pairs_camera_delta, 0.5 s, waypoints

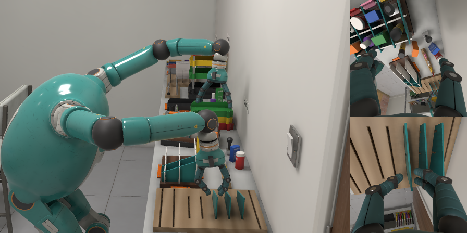R 124 234 1380, 13 94 32, 99 -12 -5, 22, tips 0 -20 146, 12 19 146, -12 19 147. L 169 -62 1866, -11 98 18, 86 18 -48, 126, tips 0 75 145, 12 -74 147, -12 -74 146. Base. Camera 754, 2 -94 -33

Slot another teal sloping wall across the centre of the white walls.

R: position x=-2 y=+23 z=+9 rotation rx=+0.3 ry=+0.1 rz=-0.4 grip=+1 thumb thumb_x=+0 thumb_y=+0 thumb_z=+0 index index_x=+0 index_y=+0 index_z=+0 middle middle_x=+0 middle_y=+0 middle_z=+0 | L: position x=+0 y=+0 z=+0 thumb thumb_x=+0 thumb_y=+0 thumb_z=+0 index index_x=+0 index_y=+0 index_z=+0 middle middle_x=+0 middle_y=+0 middle_z=+0 | base forward=+0 left=+0 turn_left=+0.0
